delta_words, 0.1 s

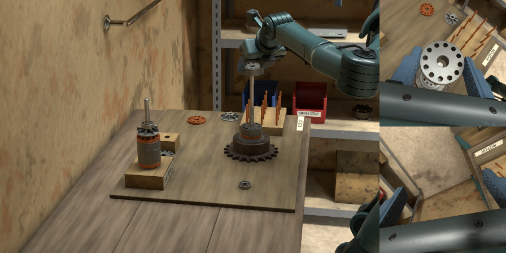R 472 385 1991, 0 100 0, -45 0 -89, 110. L 158 494 1642, -22 68 69, 95 0 31, 59. Base. Camera 1579, -1 38 93, 100 2 0

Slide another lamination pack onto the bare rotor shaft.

R right 0 L down 25 cw 1 tipleft 1 close 10
